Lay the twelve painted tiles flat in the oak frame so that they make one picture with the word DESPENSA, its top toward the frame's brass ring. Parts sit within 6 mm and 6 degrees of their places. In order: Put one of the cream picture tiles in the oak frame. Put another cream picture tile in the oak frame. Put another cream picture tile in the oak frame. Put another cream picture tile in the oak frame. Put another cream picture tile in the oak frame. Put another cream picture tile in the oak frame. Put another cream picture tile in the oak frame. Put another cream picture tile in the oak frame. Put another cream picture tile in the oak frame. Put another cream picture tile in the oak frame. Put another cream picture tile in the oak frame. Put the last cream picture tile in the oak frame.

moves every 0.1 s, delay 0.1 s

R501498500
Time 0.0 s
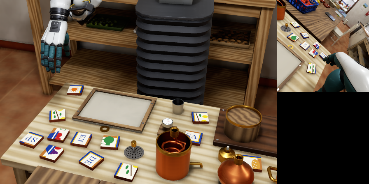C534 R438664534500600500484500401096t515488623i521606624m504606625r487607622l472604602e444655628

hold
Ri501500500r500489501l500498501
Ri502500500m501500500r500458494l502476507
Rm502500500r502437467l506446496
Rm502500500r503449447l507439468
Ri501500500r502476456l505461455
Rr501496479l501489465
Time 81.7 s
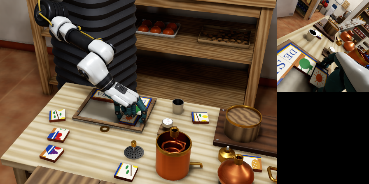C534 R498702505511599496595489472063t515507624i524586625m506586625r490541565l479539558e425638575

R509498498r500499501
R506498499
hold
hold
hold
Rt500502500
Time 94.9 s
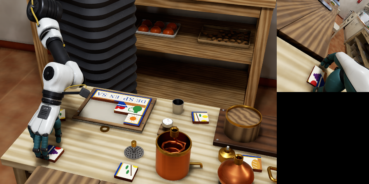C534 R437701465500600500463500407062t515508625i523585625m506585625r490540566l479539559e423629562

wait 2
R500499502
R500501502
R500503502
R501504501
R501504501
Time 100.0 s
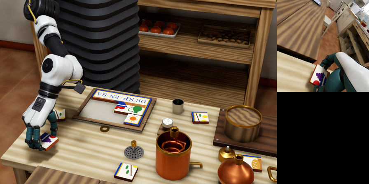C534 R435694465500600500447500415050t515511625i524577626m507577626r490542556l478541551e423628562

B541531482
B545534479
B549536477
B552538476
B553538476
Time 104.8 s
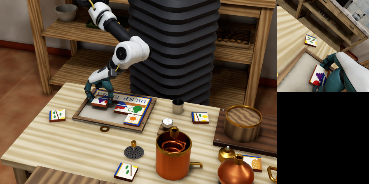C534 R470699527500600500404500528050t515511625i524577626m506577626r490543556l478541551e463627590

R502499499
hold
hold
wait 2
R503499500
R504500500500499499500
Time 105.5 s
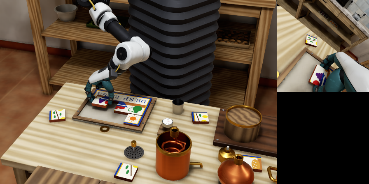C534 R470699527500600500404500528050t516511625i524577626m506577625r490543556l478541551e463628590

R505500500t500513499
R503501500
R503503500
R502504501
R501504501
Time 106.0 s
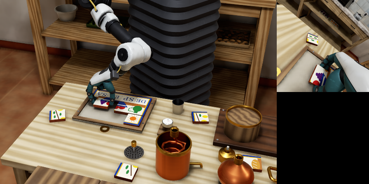C534 R471701527501600500404501528050t516511625i524577626m506577625r490543556l478541551e464629590

R501503501
R501503502
R502502502
R501502502
hold
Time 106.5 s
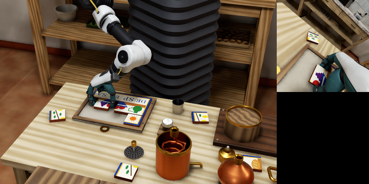C534 R471703527501600500404501528050t516511625i524577626m506576625r490543556l478541551e466630591

Rt498513499m500494499
hold
R501499501
hold
Rt499510499i499495499m500495499
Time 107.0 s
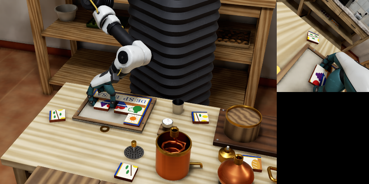C534 R471704527501600500404501528050t516511625i524577626m507577625r490543556l478541551e466631591

Rt500503500i500498500m500498500
R500499501t500499500i500501500m500501500
Rt500497500i500503500m500503500
R499498501500500499500t500495500i500505500m500506500
R498497501499500496500t499495500i500510500m500510500r500499502l500499501
R497495500497501492500t499498500r500498506l501498505
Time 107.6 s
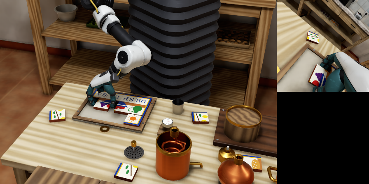C534 R471704527501600500404501528057t516508625i524579626m507579625r490543556l478541551e466630591

R498494500496501489500t499502500i500504500m499504500r500499504l500499504
R499494500497501489500r500499503l500499503
R503496500i500499500m500499500r500500502l500500502
R507497499m500499500
R513498497r500500502
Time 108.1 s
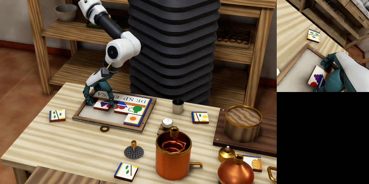C534 R470702527515599496405516528064t515507625i524587626m506587625r490541561l478540555e454619589

R516498496r500500502l500500502
R516499496500500500500
R516499496r500500502
R512499497l501500501
R509499498
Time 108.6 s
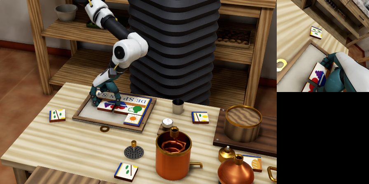C534 R477702526516599496406516529063t515508625i524586626m506586625r490541564l478540558e460625590

Rr500499501
hold
Ri499498500m500498500
hold
Ri499497500
R501497500m500497500
R500495500
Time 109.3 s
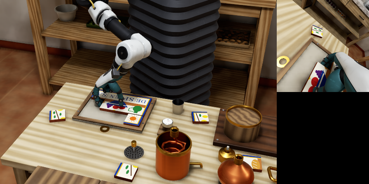C534 R479702525516599496406516529064t515508625i524587626m506587625r490540566l479540559e462627590

R500490500
R500484500i500497499
R495482497500501501500
R487483491500503502500
R477488482501507504500i500501501m500501500
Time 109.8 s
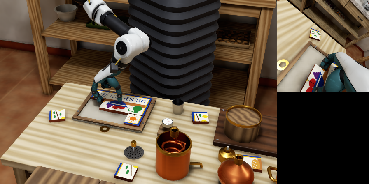C534 R477696525515599495406516529061t515508625i523583625m506584625r490540566l479540559e457622588

R466493474502510505500i500502501
R459497470503512506500
R456498468503512507500
R460498470503511507500
R467498475503510506500
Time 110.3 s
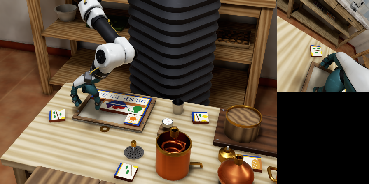C534 R458694511505600497412506546062t515508625i523585626m506585625r490540566l479540559e458617576

R477498483502507504500
R487498491501504503500
R494498497
R498498500
hold
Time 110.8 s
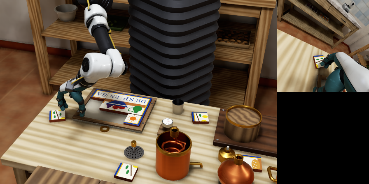C534 R449694504500600500416500554062t515508625i523585626m506585625r490540566l479540559e467620568

hold
hold
B503499503
B510495510
B521490521
B533485531
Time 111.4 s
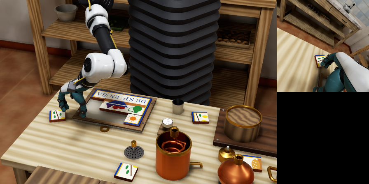C534 R451694501500600499415500552062t515508625i523585626m506585625r490540566l479540559e469620566

B542482540
B546480544
B548479547
B546480545
B540482539
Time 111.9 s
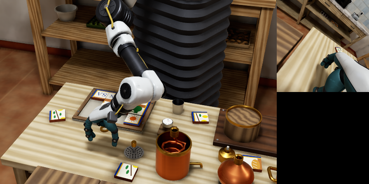C534 R480695463500600500408500539062t515508625i523585626m506585625r490540566l479540559e486621534

B531486531
B521490522
B510496510
hold
hold
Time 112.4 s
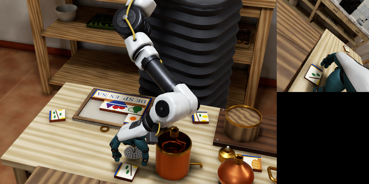C534 R499695446500600500405500532062t515508625i523585626m506585625r490540566l479540559e500620513

hold
hold
hold
hold
hold
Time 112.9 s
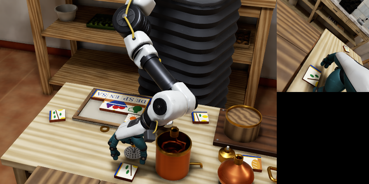C534 R498694447500600500405500532062t515508625i523585626m506585625r490540566l479540559e500620513

hold
hold
R500502501
R499506500
R498512499
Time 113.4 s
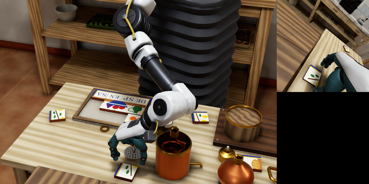C534 R498695446500600500405500532062t515508625i523585626m506585625r490540566l479540559e501621513

R497513498
R499511498
R500506499
hold
hold
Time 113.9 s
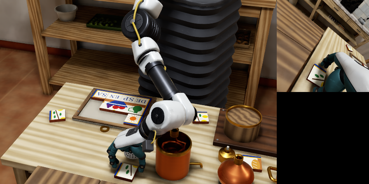C534 R497701445500600500405500532062t515508625i523585626m506585625r490540566l479540559e507624513

hold
R500498502
hold
R499500501
R498501501
R498503501
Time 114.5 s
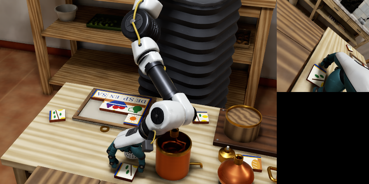C534 R496701445500600500405500532062t515508625i523585626m506585625r490540566l479540559e507624513

R499504502
R500504502
R501504501
R501503501
R501503501
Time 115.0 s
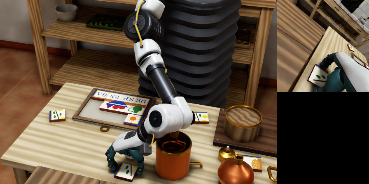C534 R495704445500600500405500532062t515508625i523585626m506585625r490540566l479540559e510625513

R500501501
hold
hold
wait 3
R500497503
hold
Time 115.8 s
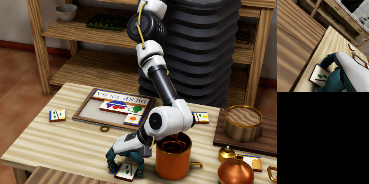C534 R495705445500600500405500532062t515508625i523585626m506585625r490540566l479540559e511625513

hold
hold
R501499501t500504500i500496500m500495500
R501500501
Ri500496500m500495500
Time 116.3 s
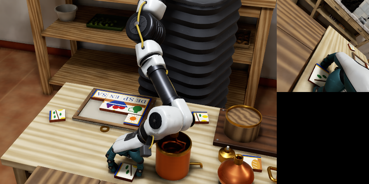C534 R495705446500600500405500532059t515509625i523583626m506583626r490540566l479540559e511625513

Rt500503500i500496500m500495500
R501498501t500504500i500495500m500495500
Rt500499500i500495500m500499500
Rt500501500i500499500m500499500
Rt500506499i500499499m500497499r500500499
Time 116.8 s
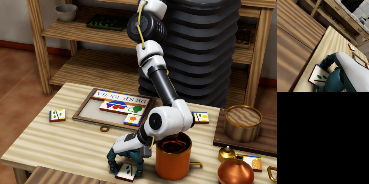C534 R495706446500600500405500532053t515510625i523578626m506579626r490540566l479540559e511625513

R501495501t500512499i500497499m500495499r500500497l500500497
R501492501t501513499i500495500m500494499
R500484501i500493500m500493499r500500497
R500477501t501512499r500500497l501501498
R500473501l501501498
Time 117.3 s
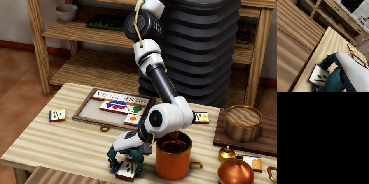C534 R496702446500600500405500532051t515512625i524578626m506578626r491540563l479540556e509625513

R501475502i499494499r500500497l500501498
R501483502
R500490501r500500497l500500498
hold
Rr499501498l500501498
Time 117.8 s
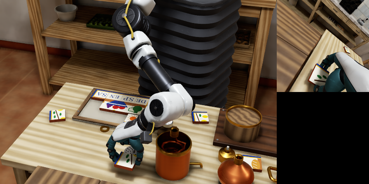C534 R495694446500600500405500532050t515512625i523578626m506578626r491540559l479541553e500620513

hold
hold
Rr500501499l500500499 B499499495
B497498482
B494496463
Rr500502499 B491494447
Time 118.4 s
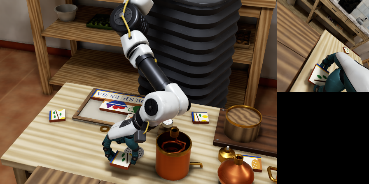C534 R490694448500600500406500535050t515512625i523578626m506578626r490541556l478542551e498620514

B489493439
B489493439
B491494449
B494496465
B497498485
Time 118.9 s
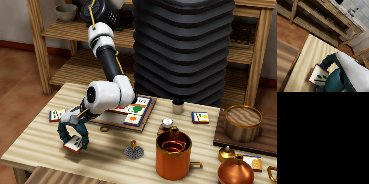C534 R454694466500600500415500553050t515512625i523578626m506578626r490543556l478542551e476620529

hold
hold
hold
hold
hold
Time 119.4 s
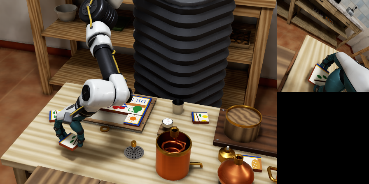C534 R453694467500600500416500554050t515512625i523578626m506578626r490543556l478542551e473620531

hold
hold
hold
R502498502500499500500
R503498503500497500500
R506498507500491501500
